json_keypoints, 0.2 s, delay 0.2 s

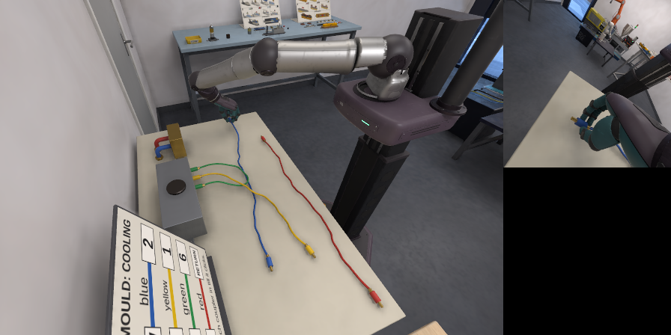R 451 -403 42, 0 1 -100, -100 10 0, 8, tips 15 37 123, 24 61 125, 6 59 124, -9 40 58, -21 41 53. Base. Camera 673 516 648, -24 -67 -70, -94 35 -1
{"arm": {"points": [450.8, -403.7, 162.2, 465.0, -404.5, 42.2, 437.1, -401.7, 42.2], "thumb": [15.3, 37.3, 122.6], "index": [23.9, 61.1, 124.7], "middle": [6.1, 59.5, 123.8], "ring": [-9.5, 40.4, 58.1], "little": [-21.4, 40.8, 52.6]}, "base": [0.0, 0.0, 0.000]}

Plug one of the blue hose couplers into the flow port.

{"arm": {"points": [473.6, -379.5, 195.4, 483.6, -377.1, 75.4, 464.0, -381.1, 75.3], "thumb": [17.0, 51.8, 116.9], "index": [21.9, 51.0, 121.7], "middle": [5.7, 52.4, 120.7], "ring": [-10.4, 41.6, 56.9], "little": [-21.5, 41.9, 50.4]}}
